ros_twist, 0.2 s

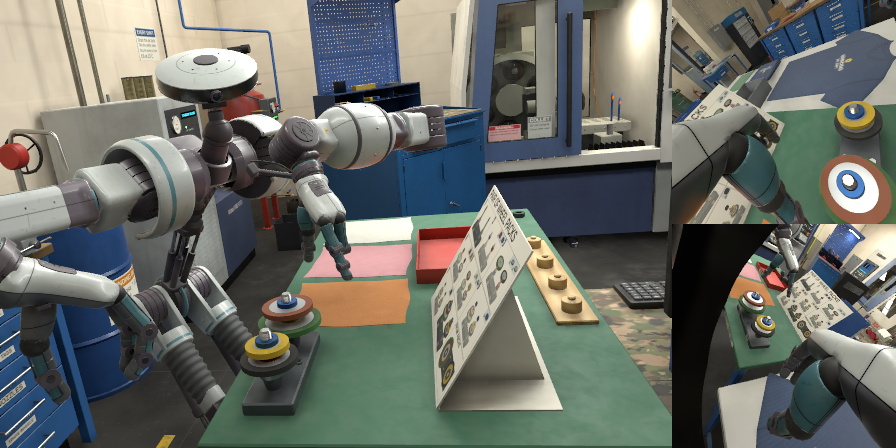R 583 -656 225, 0 -1 -100, 32 95 -1, 58, tips 21 18 154, 30 97 155, 6 97 155. L 571 -166 186, 0 -1 -100, -92 39 0, 84, tips 22 13 152, 21 -129 153, 9 -54 93. Base. Camera 1184 -946 546, -57 77 -28, 82 57 -11

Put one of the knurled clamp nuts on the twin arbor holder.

right_twist: {linear: {x: 0.000, y: 0.000, z: 0.000}, angular: {x: 0.00, y: 0.00, z: 0.00}}
right_gripper: {position: 0.059}
right_thumb: {thumb_x: 0.000, thumb_y: 0.000, thumb_z: 0.000}
right_index: {index_x: 0.000, index_y: 0.000, index_z: 0.000}
right_middle: {middle_x: 0.000, middle_y: 0.000, middle_z: 0.000}
left_twist: {linear: {x: -0.007, y: 0.089, z: -0.005}, angular: {x: 0.00, y: 0.00, z: 0.04}}
left_gripper: {position: 0.079}
left_thumb: {thumb_x: -0.003, thumb_y: -0.020, thumb_z: 0.005}
left_index: {index_x: 0.002, index_y: 0.021, index_z: 0.005}
left_middle: {middle_x: 0.000, middle_y: 0.000, middle_z: 0.000}
cmd_vel: {linear: {x: 0.000, y: 0.000}, angular: {z: 0.00}}
